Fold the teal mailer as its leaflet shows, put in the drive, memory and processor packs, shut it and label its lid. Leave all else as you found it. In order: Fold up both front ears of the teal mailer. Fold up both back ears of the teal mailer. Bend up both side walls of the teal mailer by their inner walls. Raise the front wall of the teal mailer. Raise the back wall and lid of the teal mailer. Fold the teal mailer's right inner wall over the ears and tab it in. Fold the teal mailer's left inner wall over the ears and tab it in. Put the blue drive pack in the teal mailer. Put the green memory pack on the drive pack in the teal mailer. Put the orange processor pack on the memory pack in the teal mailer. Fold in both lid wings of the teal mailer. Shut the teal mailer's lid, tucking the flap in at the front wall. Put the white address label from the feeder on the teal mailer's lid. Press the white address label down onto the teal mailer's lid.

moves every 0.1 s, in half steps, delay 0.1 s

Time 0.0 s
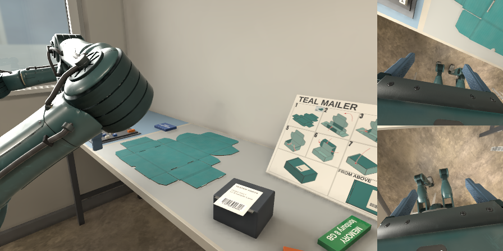C516 R433552389500600500578500438110e474511327 L396570489499600500578500437110e326526465

hold
R500498500 L500496500
R500490500e500490500 L500490500e500490500
R500478500e500478500 L500478500e500478500
R500468500e500466500 L500468500e500466500
R500460500e500460500 L500460500e500460500
R500450500e498456500 L500452500e502456500
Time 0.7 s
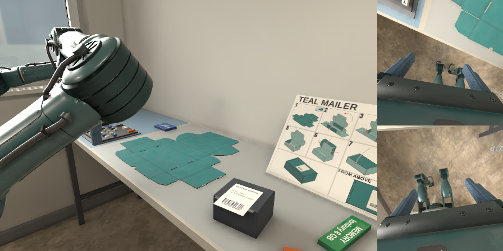C516 R433547389500600500578500438110e474505327 L396564489499600500578500437110e326519465

R500448500e498456500 L500448500e502456500
R500454500e500456500 L500452500e502456500
R500456500e500456500 L500456500e500456500
R500456500e500456500 L500458500e500456500
R500456500e500456500 L500456500e500456500
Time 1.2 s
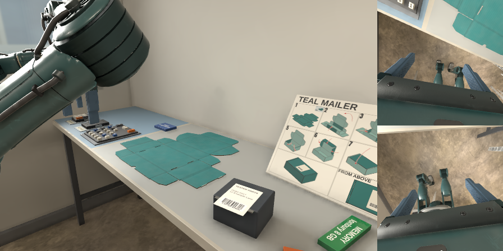C516 R433534389500600500578500438110e473493327 L396552489499600500578500437110e326508465

R500456500e500456500 L500456500e500456500
R500458500e500458500 L500458500e500456500
R500458500e500460500 L500460500e500458500
R500460500e500460500 L500460500e500460500
R500462500e500460500 L500462500e500462500
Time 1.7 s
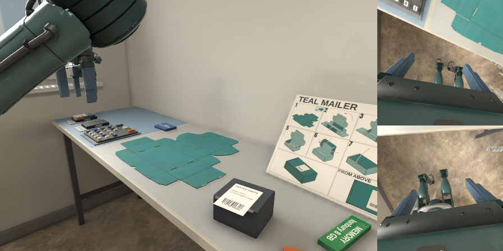C516 R433522389500600500578500438110e473482327 L396540489499600500578500437110e326496465

R500460500e500460500 L500460500e500460500
R500460500e500460500 L500460500e500460500
R500462500e500460500 L500460500e500460500
R500462500e500460500 L500460500e500460500
R500462500e500460500 L500462500e500460500
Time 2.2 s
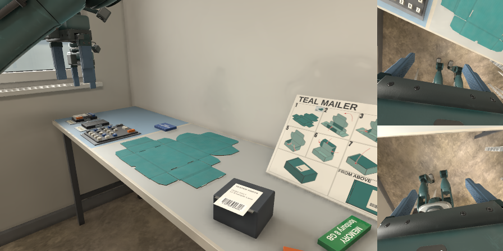C516 R433512389500600500578500438110e473471327 L396530489499600500578500437110e326486465

R500460500e500460500 L500462500e500460500
R500460500e500460500 L500460500e500460500
R500462500e500460500 L500460500e500462500
R500462500e502460500 L500462500e500462500
R500468500e502462500 L500470500e498462502
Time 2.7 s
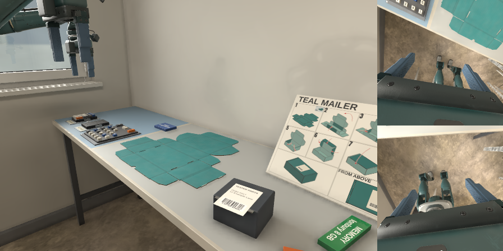C516 R433502389500600500578500438110e473460327 L396519489499600500578500437110e326475465

R500478500e502470500 L500478500e498470502
R500488500e502484500 L500488500e498484502
R500496500
hold
hold
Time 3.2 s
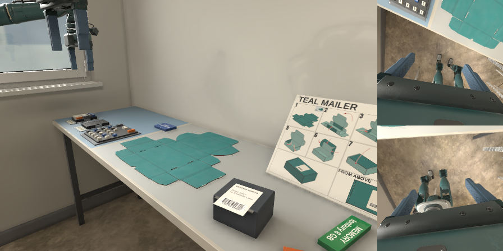C516 R433498389500600500578500438110e474456327 L396515489499600500578500437110e326471466

hold
B501500500
B507502498
B518506494
B530509489
B542512485
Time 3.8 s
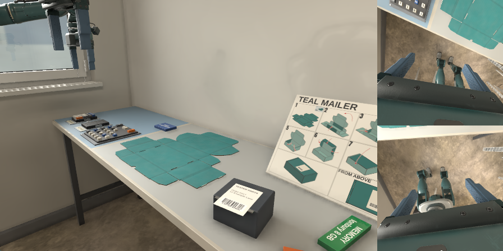C516 R434497390500600500578500437110e475456329 L398515490499600500577501436110e328471469

B551515482
B557517479
B561518478
B564519477
B563518478
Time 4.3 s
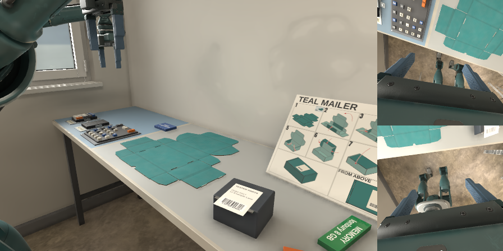C516 R450497414500600500573500431110e487456351 L422515516499600500572500431110e352471503

B560517479
B554516481
B546514483
B537511486
B525507491
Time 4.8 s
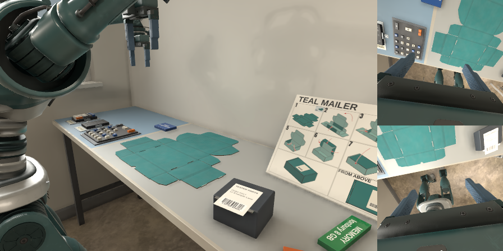C516 R466498434500600500568500427110e496456366 L444515538499600500567500426110e371471525

B512504496
hold
hold
hold
hold
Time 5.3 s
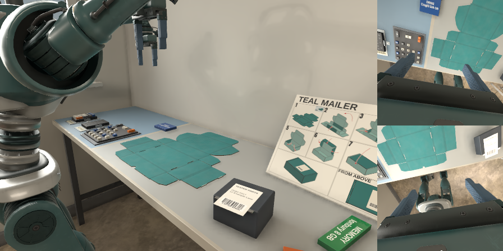C516 R469497438500600500567500426110e499456370 L449515542499600500566500425110e376471531

hold
hold
R500502500503502504460 L498502498500500500460
R507508505509512517460 L494514491500500500460
R516518510518522534460 L489528484500500500460
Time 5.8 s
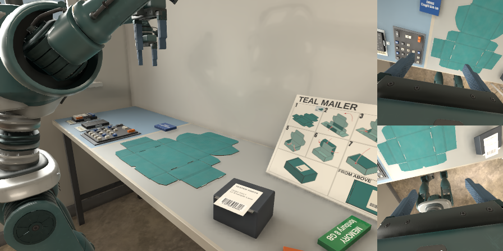C516 R469498438498600501566502425101e500458368 L449516542499600500566500425102e376472532

R522524512524532549460 L484538478500500498460
R524528512530538556463 L484542474498500498461
R525530514530542560500e511580419 L481548471
R525532516530542558500e499574423 L479550469
R525532516528544556500 L477552469
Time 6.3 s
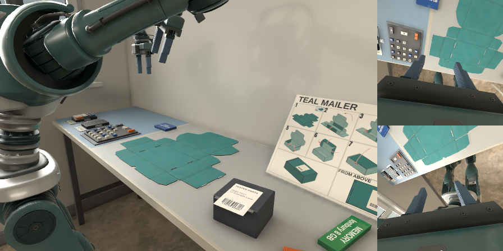C516 R475504442458585531528544415056e505478350 L445527536500600499566499425057e369476535

R527534516526546557500 L477554469498500498500
R527536518521548555500 L477554469
R530538519519550556500 L477552469e477514506
R530540519515552554500 L477552469498500498500e481514505
R532546519511554555500 L479552469e481516505
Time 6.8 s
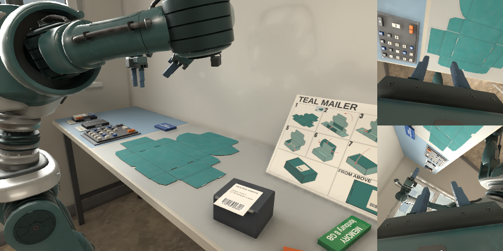C516 R482512446444552564470560425050e501491337 L439539528501600498566498425050e364480536

R534550521507554554500 L479554469e485518505
R536556520503554554500 L479554469500502498500
R536562520497554553500 L479554469
R534568519491554554500 L477554469498500498500
R531576515487552557500 L477554471
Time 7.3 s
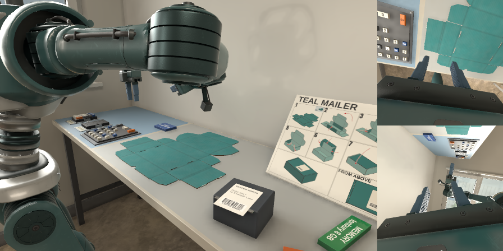C516 R492528453467524591412527461050e497500330 L433555519503600497565496424050e359487538

R526580510483548558500 L479554471
R518586501477546559500 L479554469
R511588494473544557500 L479554469498500498500e494516503
R499590484468544554500 L479554469
R488588478464542551500 L479554471
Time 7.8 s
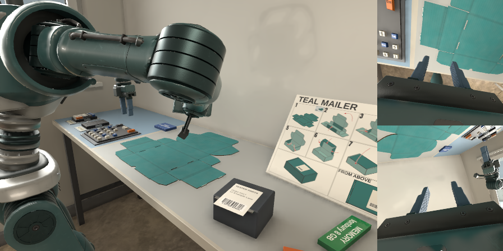C516 R497548454491531595402478498050e498504331 L428568512503600496566495425050e358491538

R479588471455542546500e515492518 L479556471500502498500
R474586464446538539500e521488529 L481556473
R467584459438530531500e527488542 L481556473498500498500
R463578458431524524500 L484556474
R460574456426516518500 L489560482
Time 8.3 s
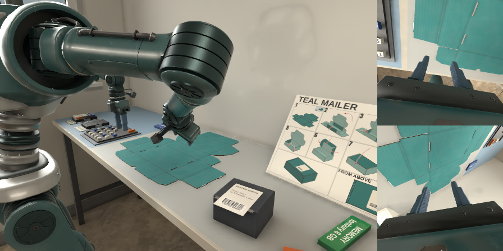C516 R491571445504568573424454546050e502503337 L423582504505600495565493425050e358498539

R461568458423510515500 L498564488e520530499
R465562461425506514500 L503562493e526524498
R470554466433504513500 L503556495
R478552477455502510500 L502544498
R486554490477500506500 L502532498
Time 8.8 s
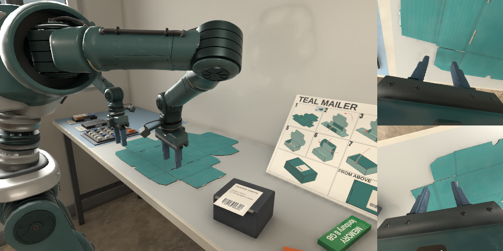C516 R482588435497599516434486574050e511500364 L422598501505600494565493425050e364505538

R494556499 L502522498
R494554503498500500500 L502518498
R496546503 L502516500
R498536502 L500514500
R500526502 L500514500
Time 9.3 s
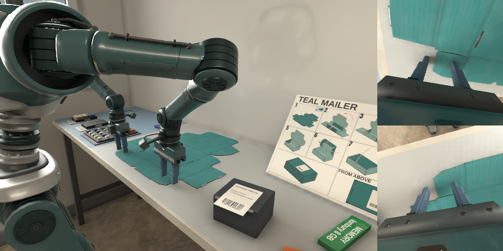C516 R480602434495600505434493575050e511507374 L422604501505600495565493425050e366509537

R500522502 L500516500
hold
hold
R494512513 L507510491
R490504524 L513504484
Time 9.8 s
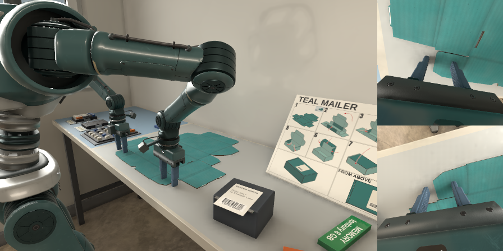C516 R480604434497600504434495575050e511508376 L422604501504600496565494425050e367509537

R487502531 L519502479
R488502524 L517502481
R492500515 L512500486
R497496507 L509496490
R495488507 L509486490
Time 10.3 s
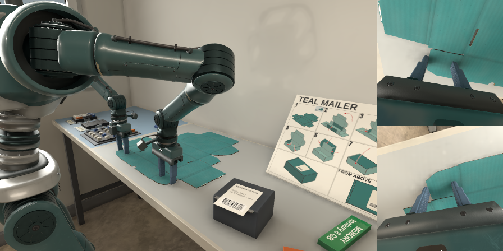C516 R478604438496600504435495575051e511509380 L424604498503600496566495425052e369510537

R493476509505500503500 L507476491
R492468512 L508468488
R488464514e502478502 L512466486e504482501
R487464516 L515464481e510480500
R487470516 L515470481
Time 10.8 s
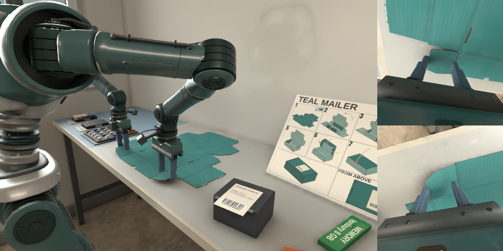C516 R477597438496600504435494576052e511505379 L425598497503600496566495425052e369506537

R495494507 L505494493495500495500
R505520493507500503500 L493522507
R512536486507500505500 L486538514493500495500
R512536484505500505500 L488538514
R509528490 L491530510497500496500
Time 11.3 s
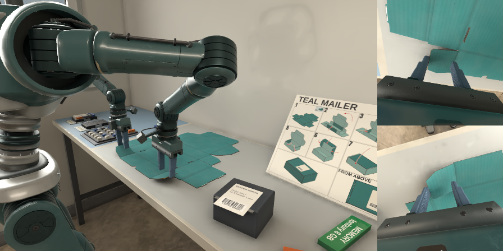C516 R478600437494600507435491575050e511507376 L424600498506600493565491425050e366508538

R502518498502500502500 L500518500
R495508507502500502500 L507508493498500498500
R490496512505500503500 L510496488495500497500
R488474514512500510500 L510474486488500490500
R487454516521500517500 L512452486481500483500
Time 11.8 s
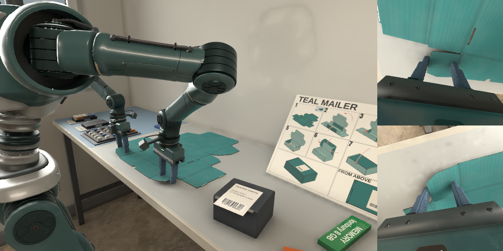C516 R478603438492599509435488575051e511508376 L425603498508599491565488425050e366510537

R480442524523500518500 L520442476479500481500e464480504
R471440535521500517500 L529442467479500481500e480482501
R463456545514500514500 L539456457484500487500e508490501
R458474554512500508500 L544474450490502491500e536502498
R453494557510500509500 L547494443491502493500e548514496
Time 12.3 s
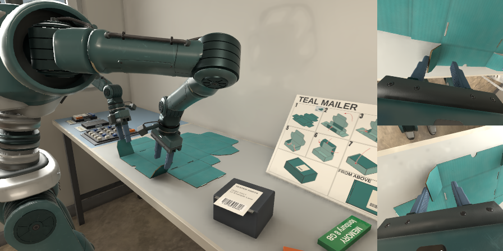C516 R471589446478594525438467571050e511505371 L431590490522594475562466429050e362506538

R454508554512500508500 L547508443490500491500e544522495
R459522547512500510500 L541522453488500490500e535530492
R468528538514500512500 L532528462486500488500e519532493
R478530524512500510500 L522530474488500488500
R486528514512500508500 L513528484490500489500
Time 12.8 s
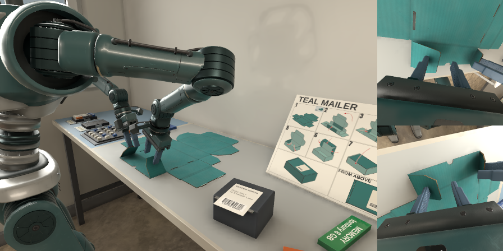C516 R461592457471590533441456568050e511511379 L441593478529590467559456432050e370512536

R493520507 L507520493
R498512502 L502512498
hold
R500498500 L500498500
R502478498495500497500 L498478502503500504500
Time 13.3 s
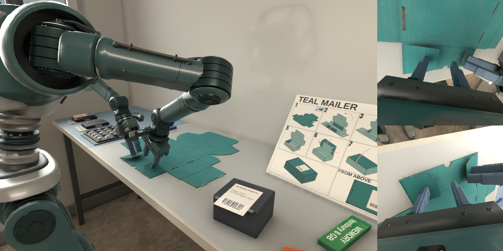C516 R459597459468587538443450565050e510515380 L443597476533587463556450434050e370516536

R508454497491500493500 L497454509507500507500
R528430495486500488500 L498428525514498512500
R550420496481500485500 L502418548519498515500e509432507
R580440505481500485500 L517440578519500517500
R606472515481500485500e502460512 L531472602517500515500
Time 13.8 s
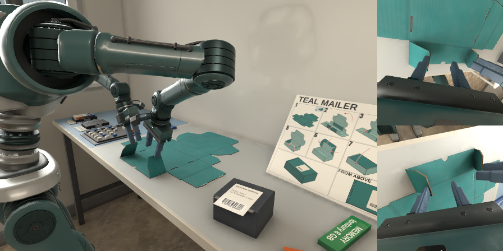C516 R465584458475592529440461570050e511505380 L443584482526592471560461430050e371506537

R619500523484500487500e499480520 L539498613514500514500
R620512525486500488500e498494525 L541510615514500514500
R617522523486500488500e496506535 L543520612514500512500
R615532521486500488500e493514544 L543530610514500512500
R613544522486500488500e490526550 L540544607514500510500
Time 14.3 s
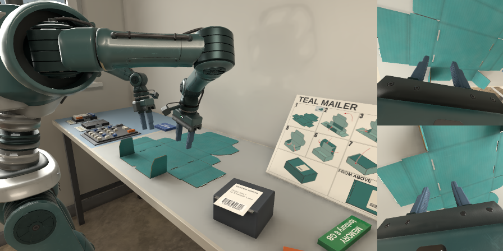C516 R497583465487598514436481574050e511501388 L454583513513598485564480426050e380502535

R605554521488500488500e487532553 L539554601514500510500
R586568518490500489500e483544554 L532568582512500508500
R563574516493500493500e478550550 L526572560509500505500
R534566509e482544536 L513566530505500503500
R511548504499500496500e487528520 L508548511
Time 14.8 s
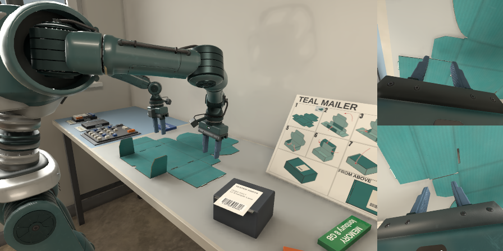C516 R518597470494600506435491575050e507510400 L462597533505600493565491425050e391510530

R500530502 L504530499
R500520502 L500520498
R500514500 L500512500
hold
hold
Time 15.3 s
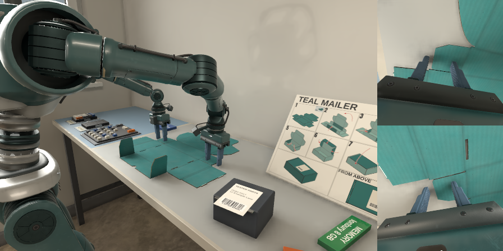C516 R520603470496600505435493576050e505514403 L463604534505600494565492424050e394515527

R496508511 L508506499
R491504522 L515504495
R488504526 L521502490
R488502522 L516502489500500498500
R490500514 L509500490
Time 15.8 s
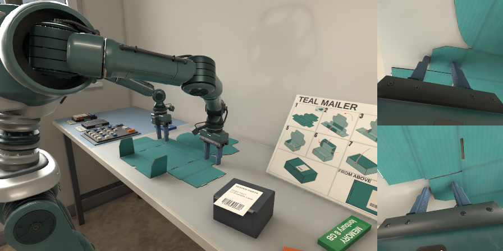C516 R519603473496600504435494576051e504515406 L465604533504600495565493425050e397516526

R491496510 L505496493
R491488510 L505488493
R491478510 L507478491
R489468510 L508468488
R488466514 L512464486
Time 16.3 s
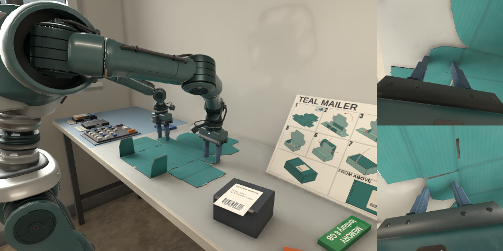C516 R518601474496600504435494576051e504513405 L465602533504600495565494425051e396514527

R485466517 L515464483
R485470517 L515472483
R493496505505500503500 L505496493
R505522493505500505500e502510489 L493522507495500497500
R512538484505500505500e502518489 L486538514493500495500
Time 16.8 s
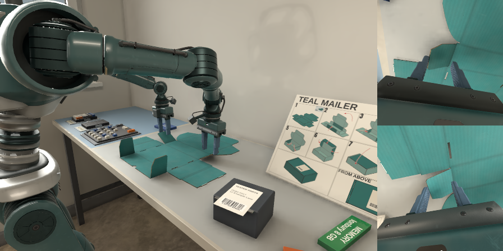C516 R517595475496600505435493576051e505511404 L466596532504600495565494425050e395512528

R512538484505500503500 L486538514
R506530489 L491528508
R500518500 L498520500500500498500
R493508509502500502500 L507508493498500498500
R490496512505500505500 L510498488495500497500e502496498
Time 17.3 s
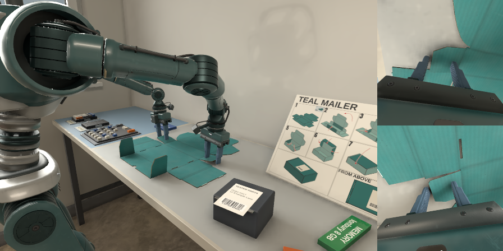C516 R519602473493599508435490575050e505515403 L465604534507599492565490425050e394516527

R490474512512500510500 L512474486488500490500e489488510
R488454516519500515500 L512454486481500483500e471484519
R480442526523500518500 L520440476478500479500
R471440535521500519500 L529442467479502481500
R461456545514500514500 L539456455486502488500
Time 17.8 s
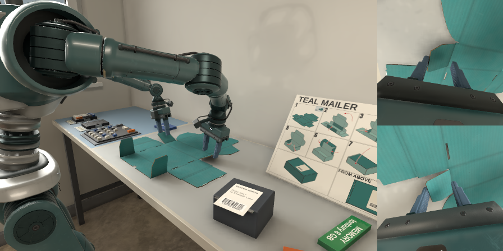C516 R516594476484597519437475573051e507513398 L467595531517597481564475427050e389513530

R456474552510500509500 L544474448490500491500
R453494557509500507500e489504532 L547494443490500491500
R454510554512500508500e486516535 L546510446488500492500
R461524547512500510500e484526523 L541522453488500490500
R468530538514500512500 L532530462488500488500
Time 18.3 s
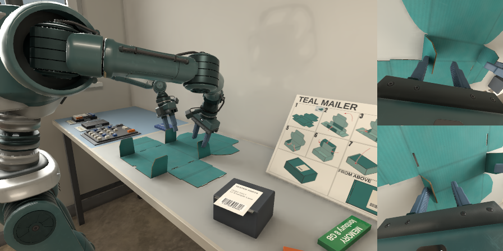C516 R504589491474592530440460569050e504515404 L480590517526592470560460431050e395516527

R480532524512500510500 L520532476488500490500
R487528516510500509500 L514528486488500492500
R493520507507500505500 L507520493
R496512503 L503512495
hold
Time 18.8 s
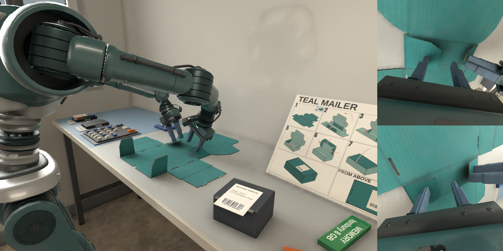C516 R499596495467587537443450566050e502522406 L484597512532587462557450434050e396523524

R500498500 L500498500
R502478498495500497500 L498478502504500501500
R505454493491500493500 L493454505509500507500e497456517
R507428479486500488500 L479428510514500512500e492428526
R505418457481500483500 L458418513519500517500e475420531
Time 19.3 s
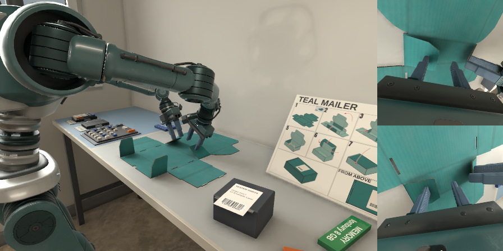C516 R500590494470589534442455567050e504515404 L483591512530589466558455432050e395515527

R496438426479500483500 L424438509519500517500e451430537
R487472399479500483500 L397474505519500517500
R493502384481500485500e522460427 L385504513517500517500
R505516384484500488500e516472428 L387516525516500513500
R523528385486500490500e512488425 L391528540514500512500
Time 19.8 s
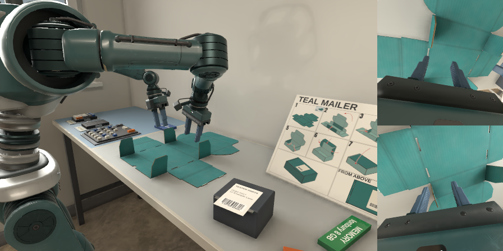C516 R499580474484597519437475573050e510502392 L463581514517597481563475427050e383503534

R537532392488498490500e507498432 L401532553512500512500
R546542399488498492500e504504437 L407544564510500512500
R549548407488500492500e501506443 L416550565510500509500
R542560422491500493500e498518462 L430562554507500507500e462518504
R531566442493500495500 L450566541505500505500
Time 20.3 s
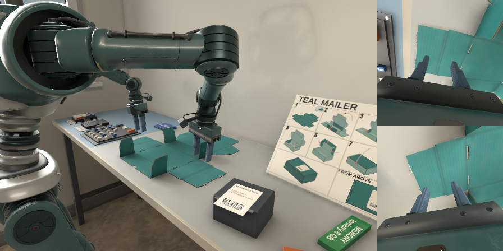C516 R510591444494599508435490575050e512502372 L435592529507599493565490425050e364504538

R517562467 L471560523
R506548489498500498500 L489548508502500502500
R498528502 L500528500
R498518502 L502520498
R500508502
